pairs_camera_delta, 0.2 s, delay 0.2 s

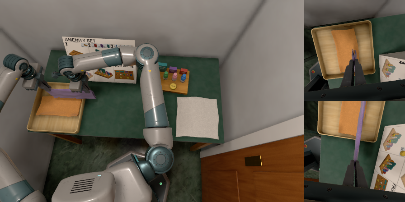R -356 -59 1044, 1 35 94, 5 -94 35, 4. L -577 -70 1048, 0 34 94, 5 -94 34, 4. Base. Camera 1161, 0 -34 -94

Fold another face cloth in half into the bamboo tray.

R: position x=-71 y=-26 z=+9 rotation rx=+0.4 ry=-0.3 rz=+0.4 grip=-1 | L: position x=-71 y=-28 z=+9 rotation rx=+0.3 ry=-0.4 rz=+0.1 grip=-1 | base forward=+0 left=+0 turn_left=+0.0
